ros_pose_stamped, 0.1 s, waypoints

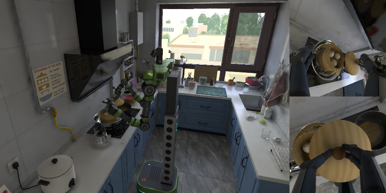R 582 -133 533, 39 -10 -91, -26 -97 -1, 20, tips 0 -19 145, 12 18 145, -12 19 146. L 547 194 598, 74 -51 -43, -7 -70 71, 120, tips 0 69 146, 12 -68 147, -12 -68 147. Base. Camera -325 1821 1437, 25 -89 -38, -96 -27 0
right_pose: {position: {x: 0.5825, y: -0.1330, z: 0.5335}, orientation: {x: 0.970, y: -0.128, z: 0.205, w: 0.023}}
right_gripper: {position: 0.0202}
right_thumb: {thumb_x: 0.0000, thumb_y: -0.0187, thumb_z: 0.1446}
right_index: {index_x: 0.0115, index_y: 0.0180, index_z: 0.1454}
right_middle: {middle_x: -0.0115, middle_y: 0.0193, middle_z: 0.1457}
left_pose: {position: {x: 0.5466, y: 0.1943, z: 0.5981}, orientation: {x: 0.836, y: 0.129, z: 0.388, w: 0.367}}
left_gripper: {position: 0.1201}
left_thumb: {thumb_x: 0.0000, thumb_y: 0.0689, thumb_z: 0.1456}
left_index: {index_x: 0.0115, index_y: -0.0684, index_z: 0.1471}
left_middle: {middle_x: -0.0115, middle_y: -0.0681, middle_z: 0.1467}
base: {forward: 0.0000, left: 0.0000, turn_left: 0.000}

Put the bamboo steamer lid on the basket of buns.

right_pose: {position: {x: 0.6071, y: -0.0382, z: 0.5310}, orientation: {x: 0.976, y: -0.087, z: 0.201, w: 0.009}}
right_gripper: {position: 0.0055}
right_thumb: {thumb_x: 0.0000, thumb_y: -0.0023, thumb_z: 0.1383}
right_index: {index_x: 0.0115, index_y: 0.0037, index_z: 0.1398}
right_middle: {middle_x: -0.0115, middle_y: 0.0019, middle_z: 0.1391}
left_pose: {position: {x: 0.5472, y: 0.1946, z: 0.5978}, orientation: {x: 0.836, y: 0.129, z: 0.388, w: 0.367}}
left_gripper: {position: 0.1197}
left_index: {index_x: 0.0115, index_y: -0.0684, index_z: 0.1472}
left_middle: {middle_x: -0.0115, middle_y: -0.0676, middle_z: 0.1466}
base: {forward: -0.0004, left: -0.0004, turn_left: 0.000}
